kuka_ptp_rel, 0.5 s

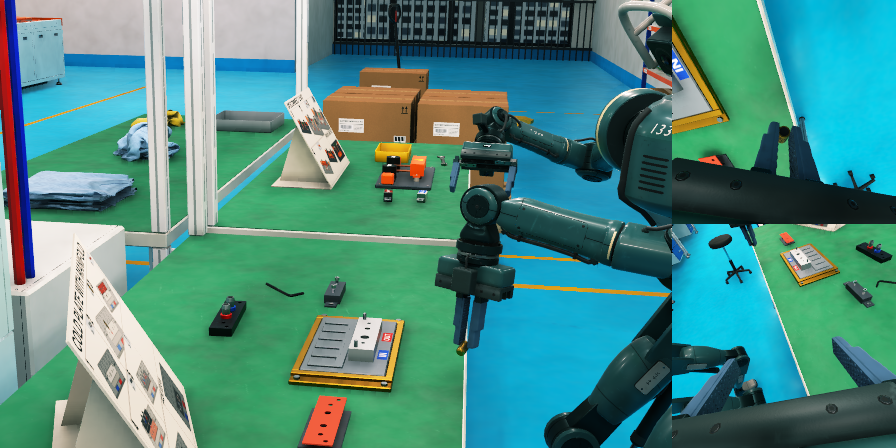R joints -17 65 30 121 -64 75 -49, 365 -287 192, 29 77 -57, 94 -35 0, 110. L joints 68 54 -63 91 -111 97 -99, 517 343 97, 10 10 -99, -76 65 -1, 13. Torso joints 354. Base. Camera 806 1636 626, -6 -96 -26, -100 6 2

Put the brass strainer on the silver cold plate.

L: PTP_REL {A1 -2.63, A2 4.34, A3 8.44, A4 -10.09, A5 18.08, A6 2.35, A7 15.11}
L: GRIP(9.8)
